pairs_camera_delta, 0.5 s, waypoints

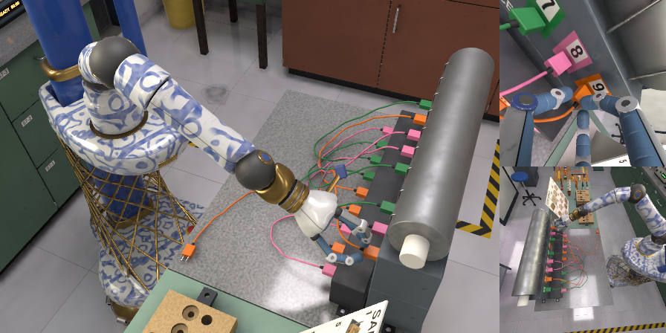R 214 147 922, 81 56 14, -14 42 -90, 19, tips 0 -24 146, 4 2 138, -21 13 146. Base. Camera 1754, -6 -68 -73

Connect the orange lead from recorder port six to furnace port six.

position x=-100 y=-33 z=+36 rotation rx=-2.5 ry=+15.7 rz=+11.7 grip=+14 thumb thumb_x=+0 thumb_y=-2 thumb_z=+1 index index_x=+16 index_y=+10 index_z=+8 middle middle_x=+0 middle_y=-1 middle_z=+0 | base forward=+0 left=+0 turn_left=+0.0
